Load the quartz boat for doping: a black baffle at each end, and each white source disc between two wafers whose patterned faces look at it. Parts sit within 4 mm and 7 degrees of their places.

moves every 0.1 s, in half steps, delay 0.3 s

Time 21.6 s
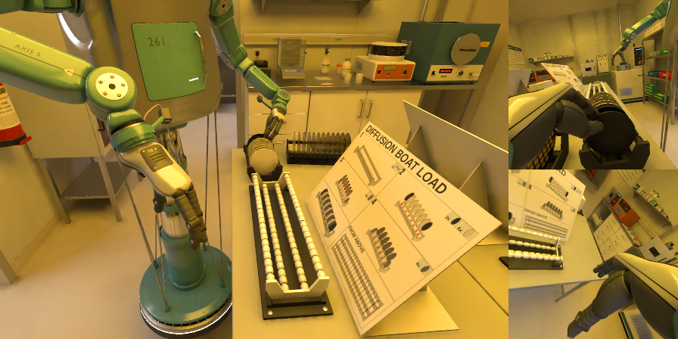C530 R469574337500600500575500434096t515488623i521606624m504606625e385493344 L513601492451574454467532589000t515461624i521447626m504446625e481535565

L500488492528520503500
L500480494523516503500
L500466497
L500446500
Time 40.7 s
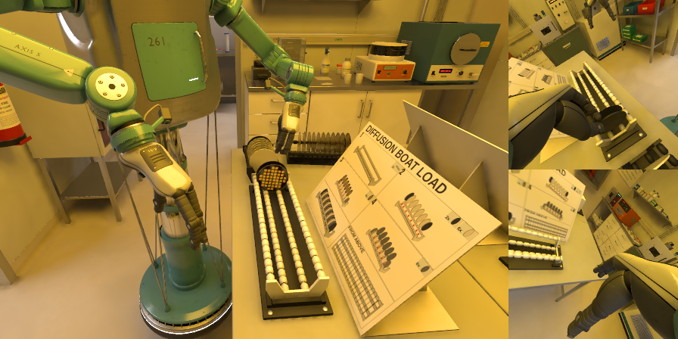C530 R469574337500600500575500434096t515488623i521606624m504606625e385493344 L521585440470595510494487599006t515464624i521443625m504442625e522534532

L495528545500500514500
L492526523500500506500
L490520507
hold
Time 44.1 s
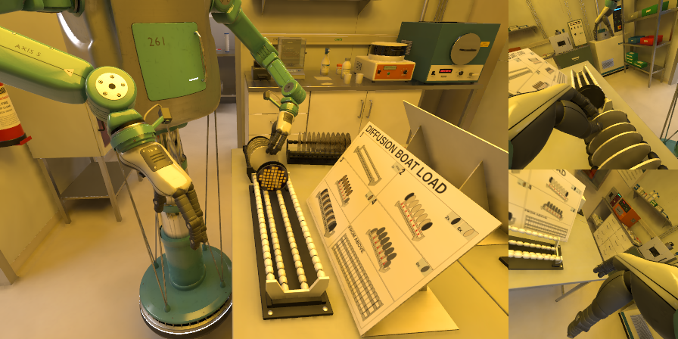C530 R469574337500600500575500434096t515488623i521606624m504606625e385493344 L515596458456589487486507599000t515459624i521446625m504446625e511531551

L480424466501500493500
L470430442501502487500
L471442424501502482500
L478452414501502482500
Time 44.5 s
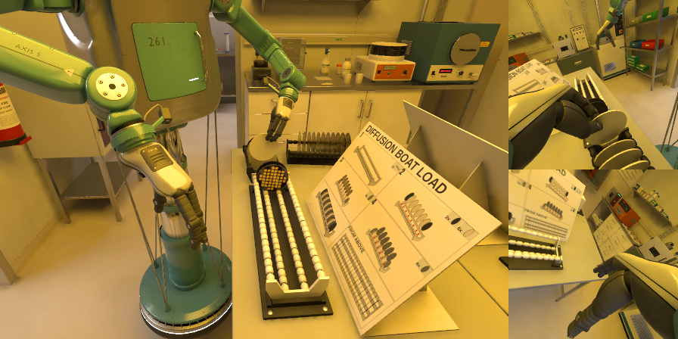C530 R469574337500600500575500434096t515488623i521606624m504606625e385493344 L513582454459590487486508599000t515459624i520447625m504447625e515526553

L498458411501502482500
L517466411501502479500
L536488418501502479500
L543514430500502480500
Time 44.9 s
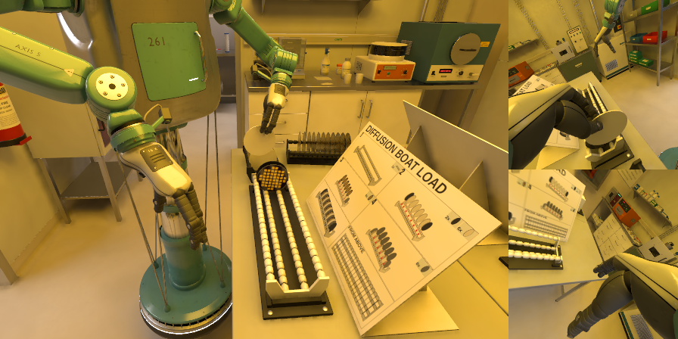C530 R469574337500600500575500434096t515488623i521606624m504606625e385493344 L509571437471595489489508599000t515459624i520447625m504447625e518534538

L532552459500502486500
L514582486
L503584500
L500568503
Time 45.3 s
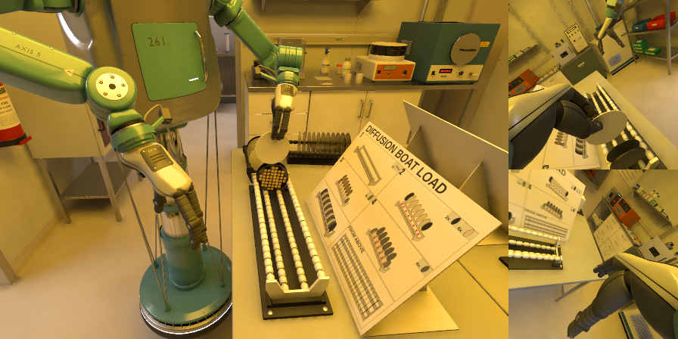C530 R469574336500600500575500434096t515488623i521606624m504606625e385493344 L517574422484598490491508599000t515459624i520447625m504447625e520539522

L499548501
L500528500
L500512500
hold
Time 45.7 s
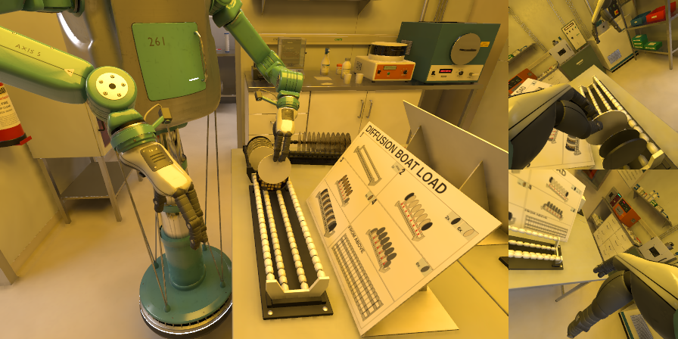C530 R469574337500600500575500434096t515488623i521606624m504606625e385493344 L518589422485598490491509599000t515459624i520447625m504447625e516542522

hold
L500500500
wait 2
L499508501501504499500
L499518501503506500500
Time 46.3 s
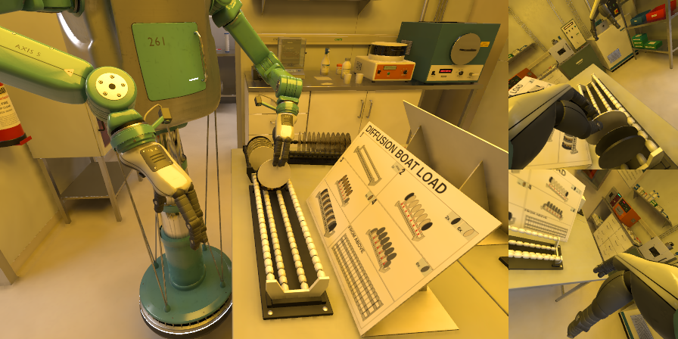C530 R469574337500600500575500434096t515488623i521606624m504606625e385493344 L518590422485598490491509599000t515459624i520447625m504447625e516543522

L499522499501506501500
L499522499503504500500
L499518499511502500500
L500514497521502501500t500492498
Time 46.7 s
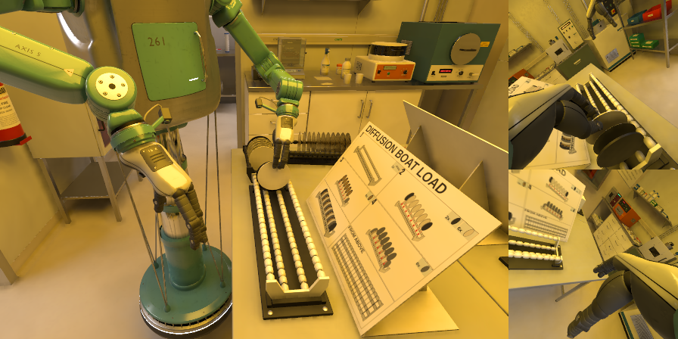C530 R469574337500600500575500434096t515488623i521606624m504606625e385493344 L518594422484598492495508600000t515459624i520447625m504447625e516543521

L501512496527504501500
L500510494528504500500
L500504497517502500500
L500500500506502500500
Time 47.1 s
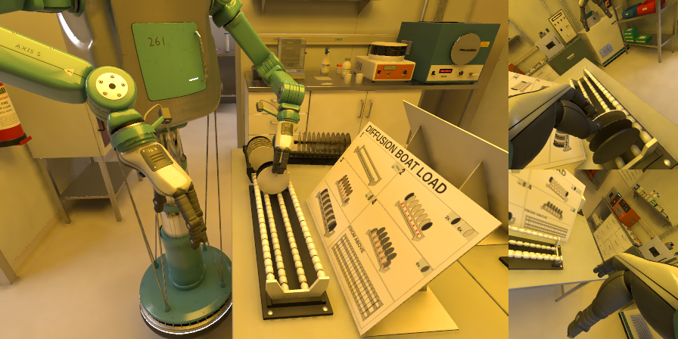C530 R469574337500600500575500434096t515488623i521606624m504606625e385493344 L517597422484599505497494600000t515460624i520447625m504447625e517543514

hold
hold
Lt500493497i500504498m500502499
Lt500498500i500501500m500501500
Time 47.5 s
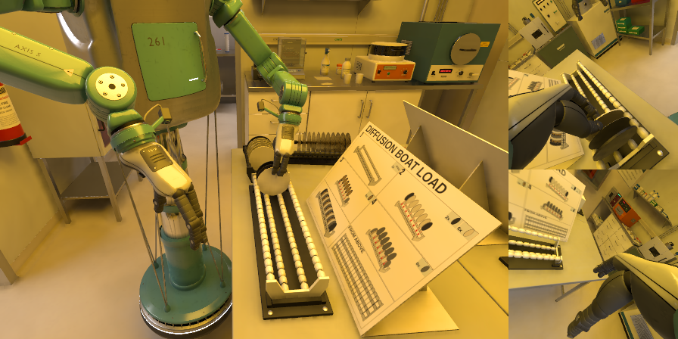C530 R469574337500600500575500434096t515488623i521606624m504606625e385493344 L517598422484598513499486599000t515460624i520447625m504447625e518542510

Lt500501500i500499500m500499500
Lt500501500i500499500m500498500
Lt500502500i500498500m500498500
Li500498500m500498500
Lt500502500
hold
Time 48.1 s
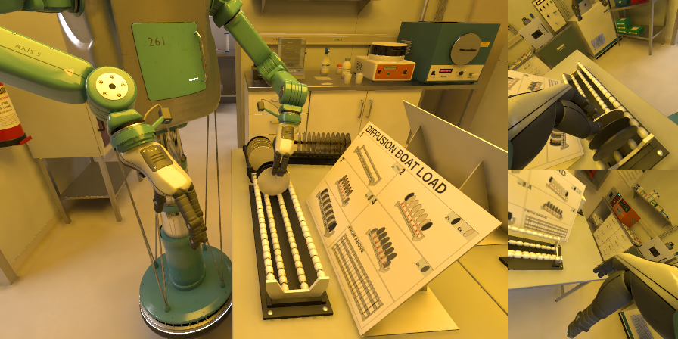C530 R469574337500600500575500434096t515488623i521606624m504606625e385493344 L517598422484598513499486599001t515462624i520445625m504445625e518542510

Li500501500
L501500499t500502500i500501500
L500500497
L500500497t500502500
L501498499t500502500
L501490499t500501500
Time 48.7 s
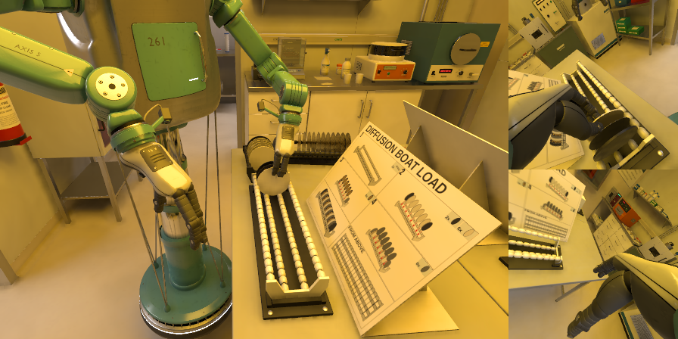C530 R469574337500600500575500434096t515488623i521606624m504606625e385493344 L517598421484598513499486599004t515463624i520445625m504444625e518542510

L504478501t500499500
L510462504500498500500t500499500i500499500m500499500
L518448510501494499500
L539452529501482496500t500501500i501498500m500499500
